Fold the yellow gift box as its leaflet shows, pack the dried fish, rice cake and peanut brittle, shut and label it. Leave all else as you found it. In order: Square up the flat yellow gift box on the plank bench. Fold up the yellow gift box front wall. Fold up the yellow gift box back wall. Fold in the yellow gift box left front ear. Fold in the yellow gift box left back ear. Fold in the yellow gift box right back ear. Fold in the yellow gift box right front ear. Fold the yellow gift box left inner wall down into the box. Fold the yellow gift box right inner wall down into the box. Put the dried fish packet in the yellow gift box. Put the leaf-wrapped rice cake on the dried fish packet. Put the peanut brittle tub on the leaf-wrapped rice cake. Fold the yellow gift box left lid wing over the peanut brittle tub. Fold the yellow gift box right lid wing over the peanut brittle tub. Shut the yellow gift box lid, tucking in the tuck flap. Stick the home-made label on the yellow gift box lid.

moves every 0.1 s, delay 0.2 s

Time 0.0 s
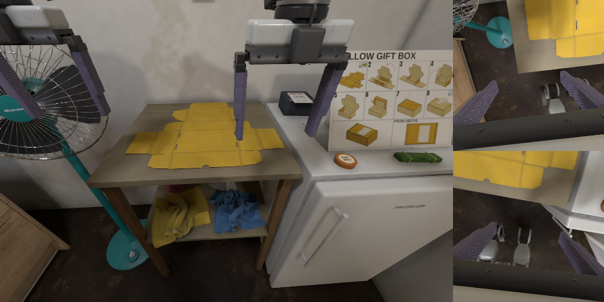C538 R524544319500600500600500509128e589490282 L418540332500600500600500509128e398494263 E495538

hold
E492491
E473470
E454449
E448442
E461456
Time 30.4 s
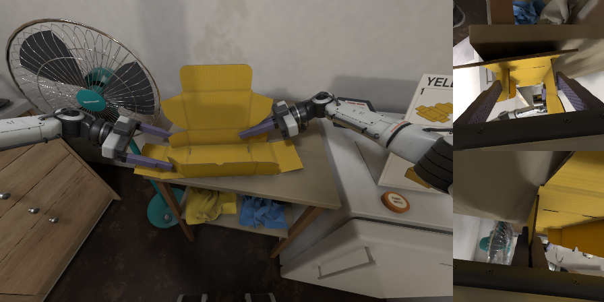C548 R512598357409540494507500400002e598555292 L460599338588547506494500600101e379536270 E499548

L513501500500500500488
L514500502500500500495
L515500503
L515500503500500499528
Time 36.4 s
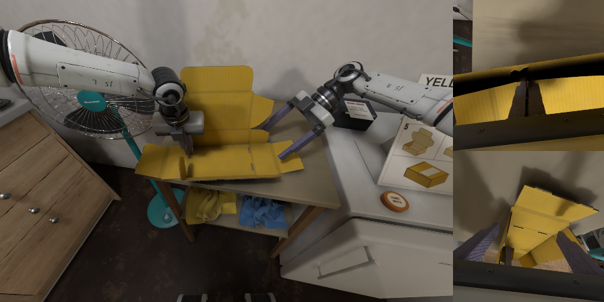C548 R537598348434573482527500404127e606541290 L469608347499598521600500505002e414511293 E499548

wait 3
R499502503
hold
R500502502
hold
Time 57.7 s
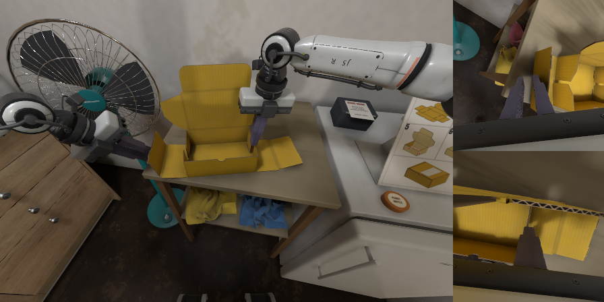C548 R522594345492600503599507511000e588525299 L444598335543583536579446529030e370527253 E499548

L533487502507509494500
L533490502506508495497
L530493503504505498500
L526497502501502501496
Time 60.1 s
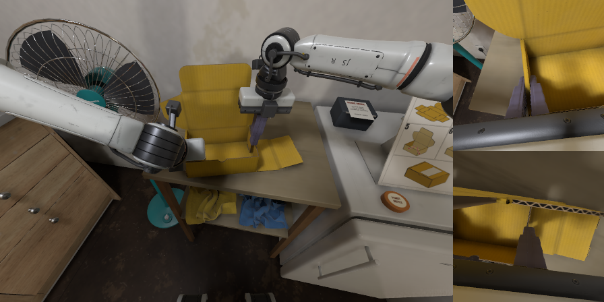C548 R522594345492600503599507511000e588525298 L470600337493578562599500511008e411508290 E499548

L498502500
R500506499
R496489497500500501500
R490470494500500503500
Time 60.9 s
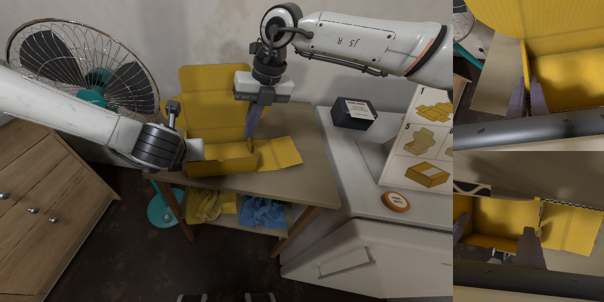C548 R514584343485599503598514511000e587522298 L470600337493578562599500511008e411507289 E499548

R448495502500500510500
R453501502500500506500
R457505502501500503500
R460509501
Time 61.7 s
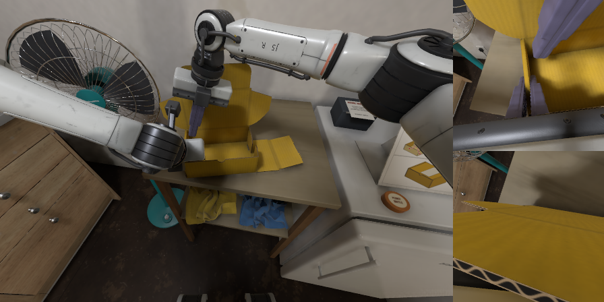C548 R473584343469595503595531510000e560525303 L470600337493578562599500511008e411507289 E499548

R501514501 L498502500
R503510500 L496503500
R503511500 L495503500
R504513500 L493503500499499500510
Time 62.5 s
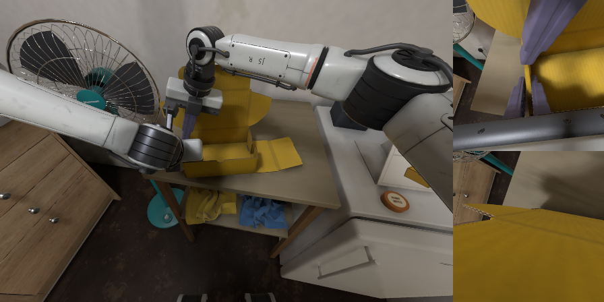C548 R469589344466594504594533510000e556528303 L468601337494578562599500510019e409508289 E499548

hold
hold
R505514500
R505516500
R506519500
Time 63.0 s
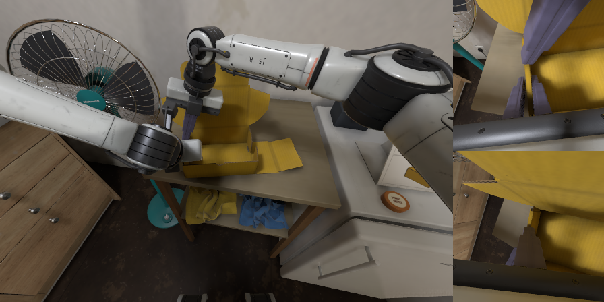C548 R469589344466594504594533511000e556529303 L468601337495578562600499510014e409508289 E499548

R507523500
R508526500
R509530500499500496500 L497501500499499501503
R510530500 L500500501
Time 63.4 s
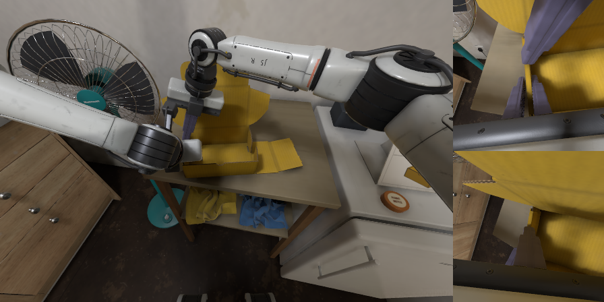C548 R469590344465594504593534511000e557529304 L468601337495578562600499510014e409508289 E499548

L503500501
R509530500 L503500502
hold
hold
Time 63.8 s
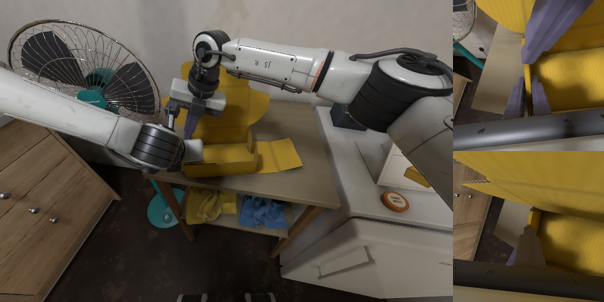C548 R469590344463593504593536510000e559530304 L469601337493579561599500510013e410508290 E499548

hold
hold
L500501502
hold
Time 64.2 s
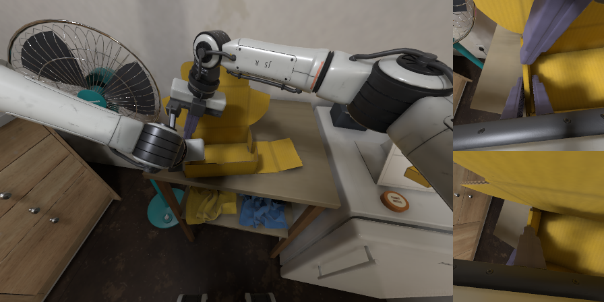C548 R469590344463593504593536510000e559530304 L470601337493579561599500511017e411508290 E499548

L499502503
hold
hold
hold
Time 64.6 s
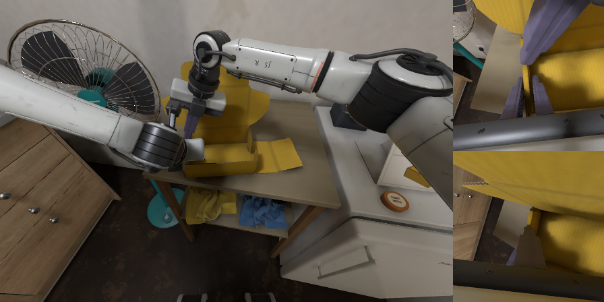C548 R469590344463593504593536510000e559530304 L470601337493579561599500511017e411508290 E499548

hold
R509530500
hold
hold
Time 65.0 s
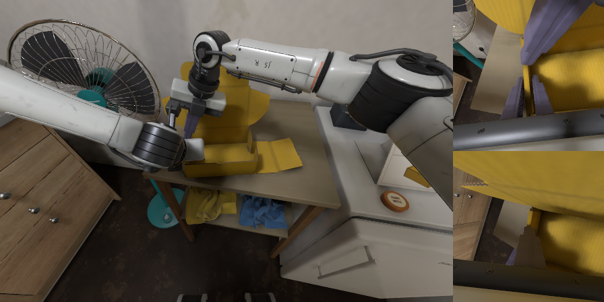C548 R469590344463593504593536510000e559530304 L469601337493579561599500511017e411508290 E499548

R509530500
hold
hold
hold
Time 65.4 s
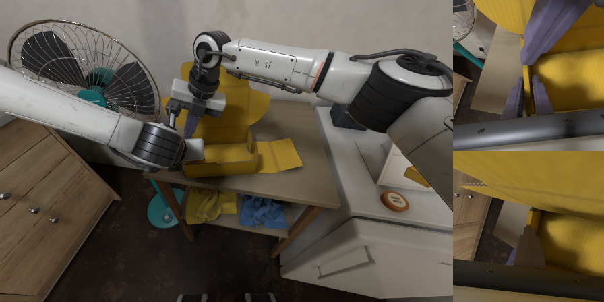C548 R469590344463593504593536510000e559530304 L469601337493579561599500511017e411508290 E499548

hold
hold
R509531500
hold
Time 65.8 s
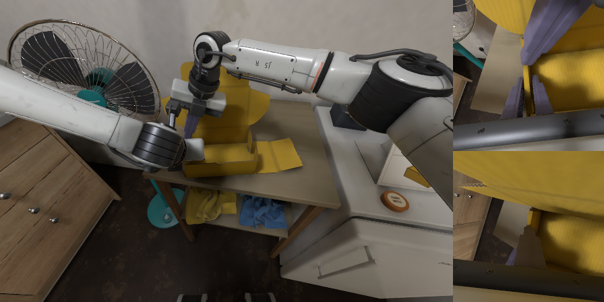C548 R469590344463593504593536510000e559530304 L469601337493579561599500511017e411508290 E499548

hold
hold
hold
hold
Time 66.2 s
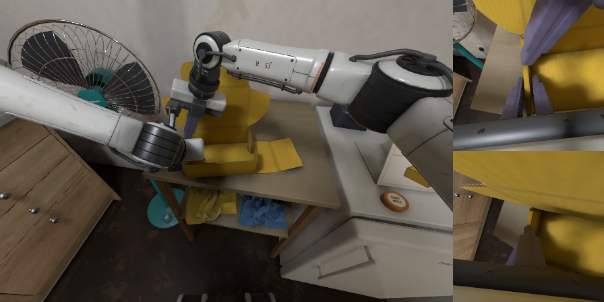C548 R469590344463593504593537510000e559530304 L469601338493579561599500511017e411508290 E499548

hold
R504507500 L500502502500500499483
R503485500
R517476498502501498500
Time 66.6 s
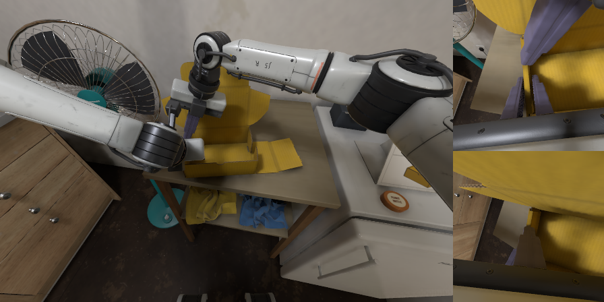C548 R469590344463593504593537510000e559530304 L469601338493579561599500511017e411508290 E499548

R542480493503502501500
R557490492503503503500e566491493
R557493492503503503500
R556493491502503502500 L499501501500501500500
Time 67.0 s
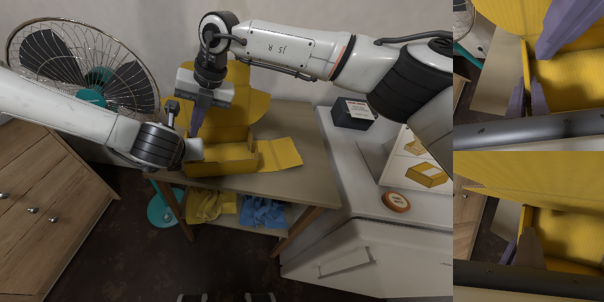C548 R479583342467594506594533509000e567525303 L470600337494579561599499510009e410508289 E499548

R557494491502503502500 L498500501500503500500
R558500495502502503500 L498500502500503500500
R557507498501502503500 L498501502500503500500
R556511500501503503500 L498501502500503500500
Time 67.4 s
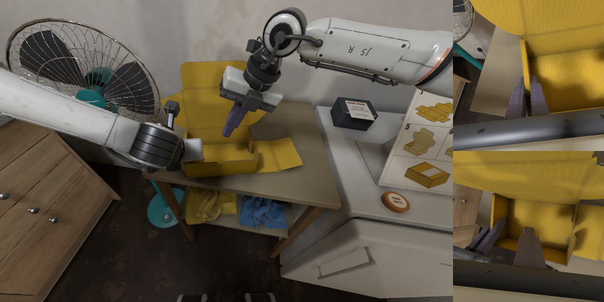C548 R503580339463592512593537506000e594524295 L469601337495579561600500508009e409508289 E499548

R556513501502503502500 L498500501500504500500
R556514501502502502500e537509465 L498500501500504500500
R556513501502502502500 L498500501500503500500
R556512501502503502500
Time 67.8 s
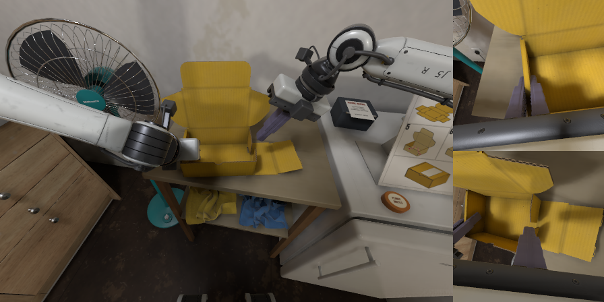C548 R528584339459590516591541504000e615530282 L468601338498579561600500503009e406508287 E499548

R555513501502503503500
R554516501502503503500
R550520501502502502500
R531534501501502501500
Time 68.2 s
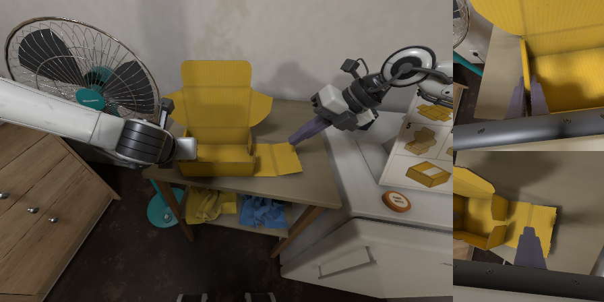C548 R552589339456587521589545502000e628534266 L468600338500579561600500500009e405507286 E499548

R511545500e502509495
R501533500500500500500e500503500
Re500500500
hold
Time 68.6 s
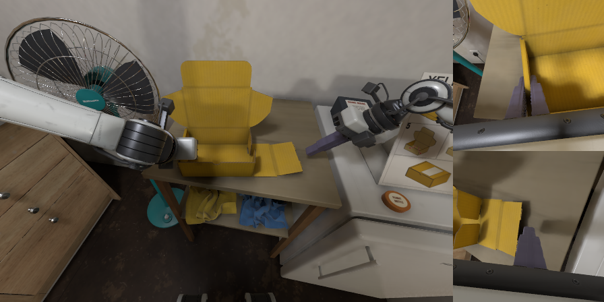C548 R566603340454586524588547500000e632539258 L468600338500579561600500501009e405508286 E499548

hold
hold
hold
R499500499 L500500499
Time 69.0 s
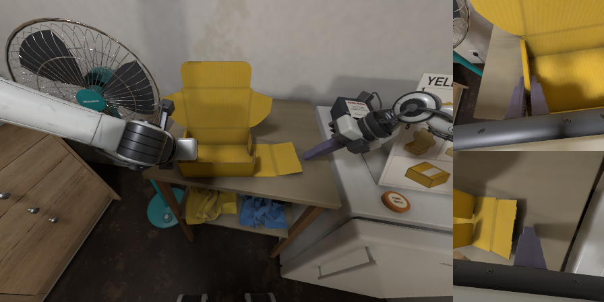C548 R566606340454585524588547500000e633539258 L468601338500579561600500501009e405508286 E499548

L500500498
R500500499
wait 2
R488501499
R477502497
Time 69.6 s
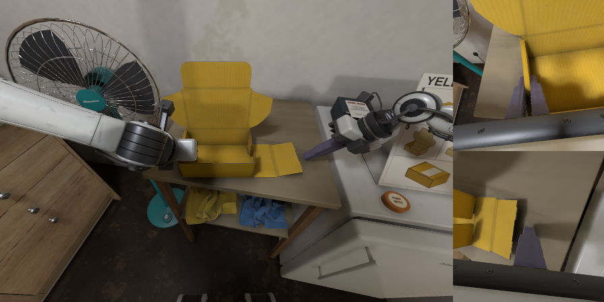C548 R566606339454586524588547500000e633539258 L468601338500579561600500501009e405508286 E499548

R479502498
R487499500
R484491500
R477484499500500500522
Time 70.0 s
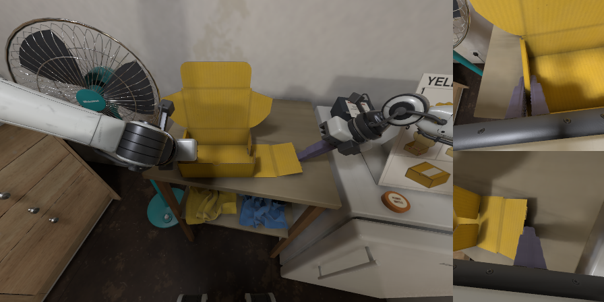C548 R560606339454586524588547500000e631539260 L467601338500579562600500501009e405508286 E499548

R471485499500499501500
R475489500500500501540
R478488499500500504532
R477485498500500507519
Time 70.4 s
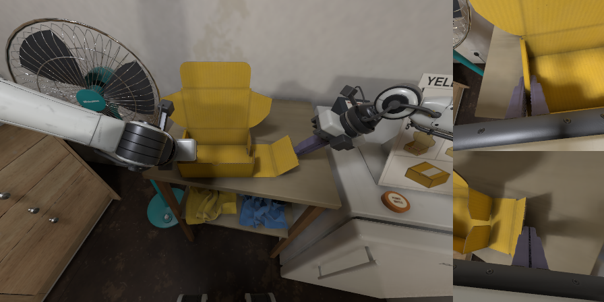C548 R552601339455586524589547500012e629538264 L467601338499579562600500501009e405508286 E499548

R474485497501500509500
R469485497502500511500
R467487497502501511500
R467490498502501509497e496499507
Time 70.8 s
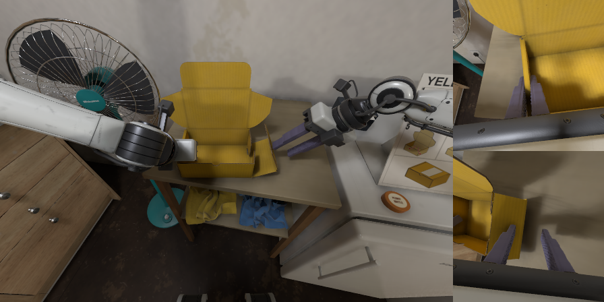C548 R542595338448582525584554500052e628538266 L468601338500579562600500500009e405508286 E499548

R470493498502501505500
R474496498503502499496
R477499498503502493500
R479501498503503487500
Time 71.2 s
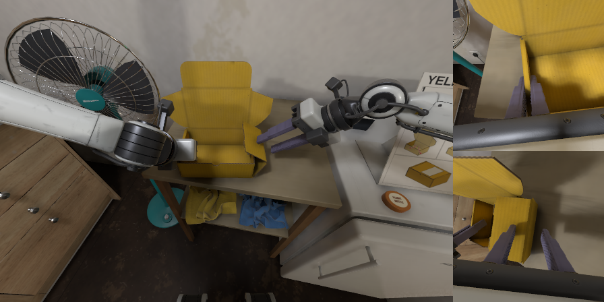C548 R528589337439573529577564500053e627537269 L468600338500579562600500500009e404507286 E499548

R483504499505503483500
R486506500508504480500
R489510500510505477503
R493513501512505475500
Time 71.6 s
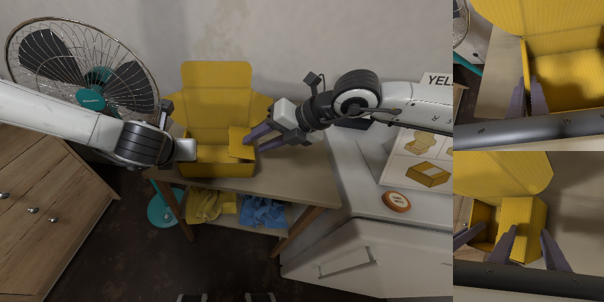C548 R519589337453581535586551501048e618533279 L468600338500579562600500500009e405507286 E499548

R498517502512503478500 L500500500500500500500
R501518502510502482484 L500500500
R504516502508501484500
R505512502507500486490
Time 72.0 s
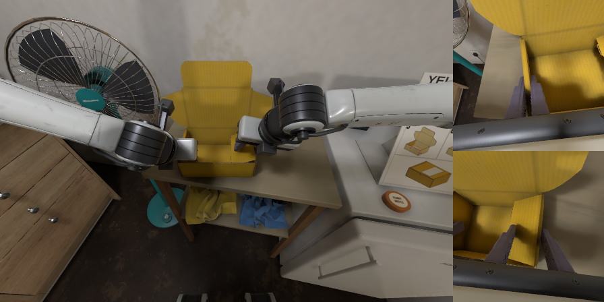C548 R516595337483584552598519501052e601527292 L468600338500579562600500500009e405507286 E499548

R507507501505500492468
R508503500503500498460
R508500500501501500460
R506500500500500500460
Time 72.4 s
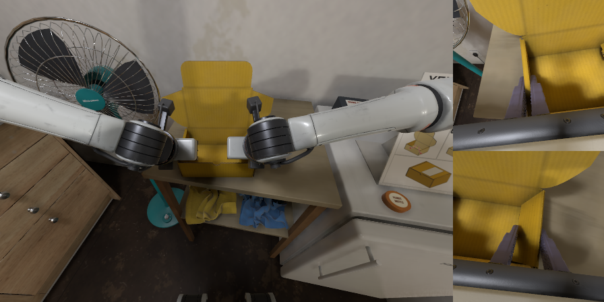C548 R517600337499579561600500501042e591527297 L468600338500579562600500500009e405507286 E499548

R504500500500500499468
hold
hold
hold
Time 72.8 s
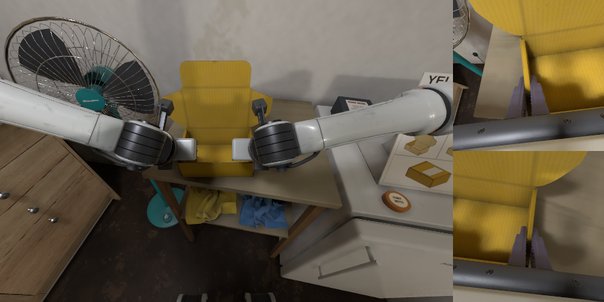C548 R520600337500579562600500501008e593528296 L468600338500579562600499500009e404508286 E499548

hold
hold
L500499500500500500517
L500495499
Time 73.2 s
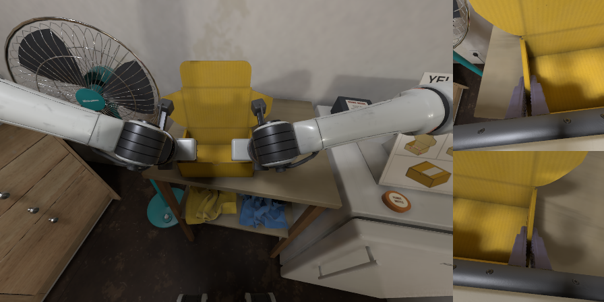C548 R520600337500579562600499500008e593527297 L468600338500579562600500500009e405507286 E499548

L501475494
L505455489498500499512e493471482
L518458494489501495500e497474485
L536472503479503489488
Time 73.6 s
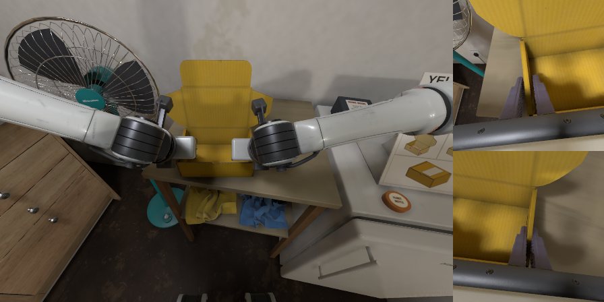C548 R520600337500579561600500501008e593527296 L468596337500579562600500500026e404505284 E499548

L551484511472504486500
L556490513470505484495
L556495511473505485500
L553499510479504488500
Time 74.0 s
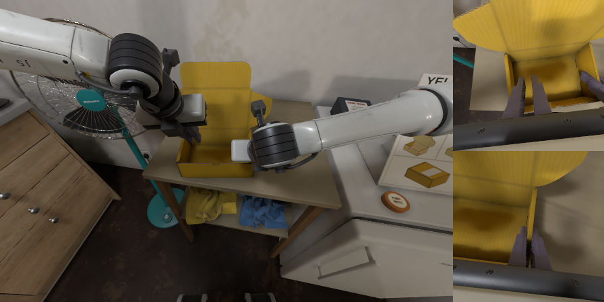C548 R520601337500579562600500501008e593528297 L481582337513591538599487499014e406500283 E499548

L550504508488502493500
L545508506496500497493
L542510505e538505509
L540510505
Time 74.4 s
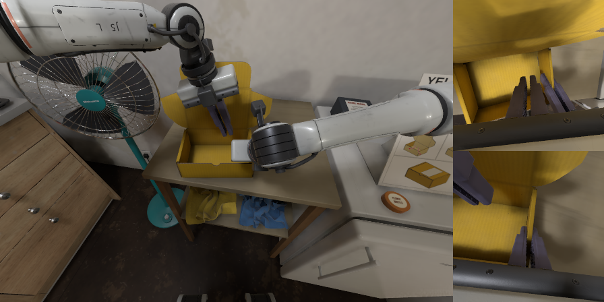C548 R520601337500579561600500501008e592528297 L505582342530595507595470500008e423511295 E499548

L526513504
L508516502
R502500500 L498514500
R504500500 L496511499501500500500
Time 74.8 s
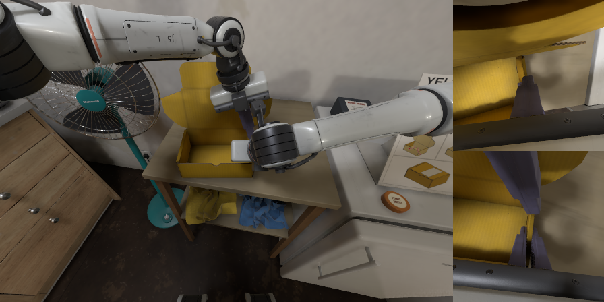C548 R520601337500579562600500501008e592528297 L521587343531595506595469501000e437515298 E499548

R505500500 L495512500
R506499501500501500510 L494514500
R506499501500502500505
R506499501
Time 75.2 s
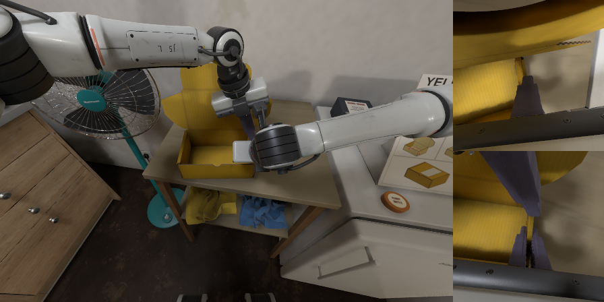C548 R520601337499579562600500502008e594528297 L521589344533594508594467501000e436516299 E499548

hold
hold
R504500501
L494512500
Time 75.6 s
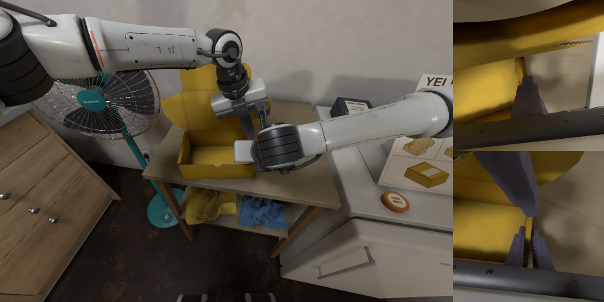C548 R521601337499579562600500501014e594528296 L521589344533594507594467501000e436516299 E499548

L494513500
L493515500
L492519500
L491522499
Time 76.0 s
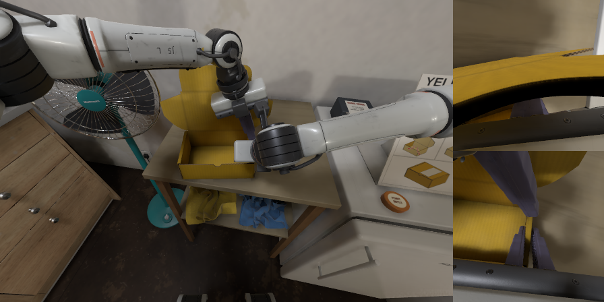C548 R521601337499579562600500501014e594528296 L521589344533594508594466501000e436516299 E499548

L490526499
R504500501500501500503 L489529499
R501500501 L489530499
R498499501
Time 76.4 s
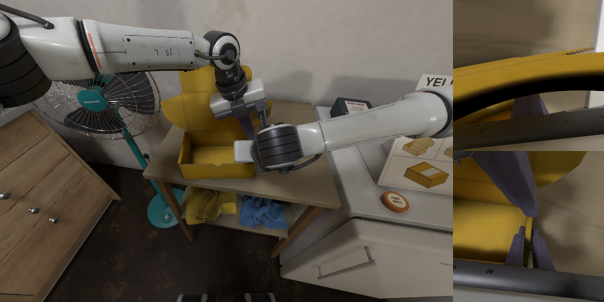C548 R521601338499579562600500501014e594528297 L521590344535593508594465501000e435517299 E499548

R497499502
hold
hold
hold
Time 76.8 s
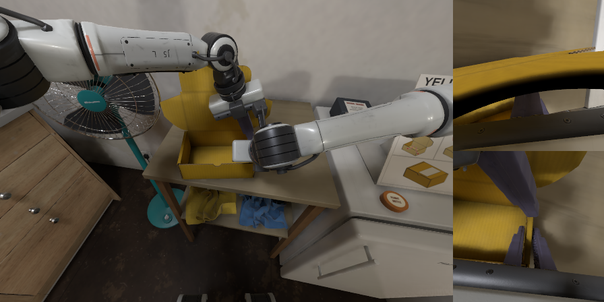C548 R520601338500578562600500500017e593528298 L521590344536593508593464501000e434517300 E499548

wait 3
R500502503
R500503504
hold
R500502503
hold
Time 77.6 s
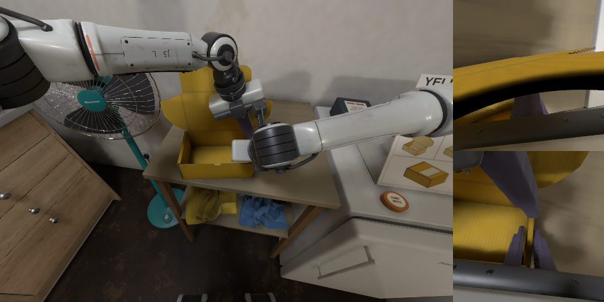C548 R520601338500578562600500500017e593528298 L521590344536593508593464501000e434517300 E499548

hold
R500501502499500500513 L494506500
R500497502 L497483501
R500477502 L496461500501500504500e506475493
R500456499 L487448495503500503500
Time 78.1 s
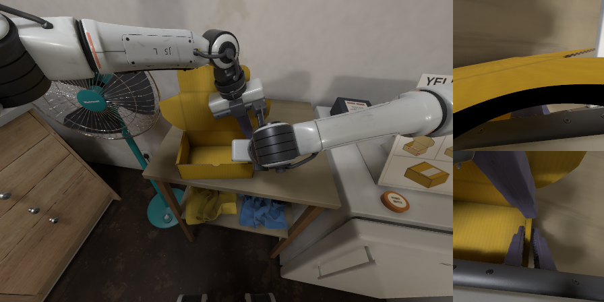C548 R520601338500579561600500500017e593528297 L520589343533594507594467501000e435517299 E499548

R501447498 L469457490504500505500
R505448498499500500500 L454470488505499506500
R514452495496500500500 L447478487506498507500
R524456491494500500500 L446480485506499507500e459477476
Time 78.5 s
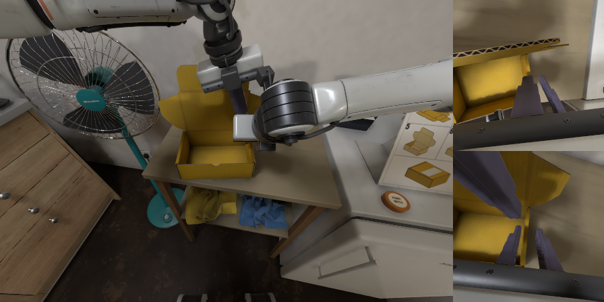C548 R520582338499579561600501500030e595520294 L511570341527596511596473500000e431505294 E499548

R532461488492501500500 L446480485506499507500
R537465486491501500500 L446479485506499507500
R538467485490501500500 L445480485506499507500
R539467485490501500500 L445480485506498507500e465491468
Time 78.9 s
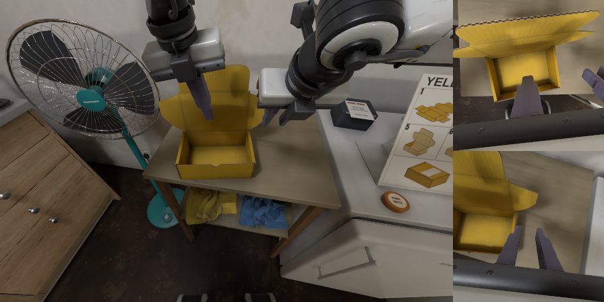C548 R532563333499585553600501500030e605511286 L488561334517596521598482500000e413496284 E499548

R539467485490501500500 L446480485506498507500
R537469486491501500500 L446479485506499508500
R523481492494500500500 L445479485506499508500
R508494498 L449481486505499507500e472504468
